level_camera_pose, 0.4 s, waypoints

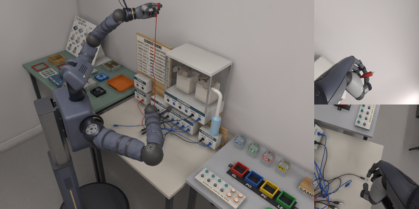R 3 1103 1151, -14 78 61, 38 61 -69, 9, tips 18 30 106, 18 64 108, 7 43 74, -10 40 66, -22 39 60. L 22 455 1408, 85 -17 -51, -51 0 -86, 0, tips 17 -36 105, 19 -57 107, 6 -45 63, -10 -43 56, -22 -42 51. Base. Camera 2133, 1 61 79, 100 -1 0
R501776538486578561538561431009t500500500i500500500m500500500r500500500l500500500 L505614602585483449449500414000t500500500i500500500m500500500r500500500l500500500 B500500500

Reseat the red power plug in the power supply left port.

Rt500501500l501501500 Lt504476485i506524481l501500500
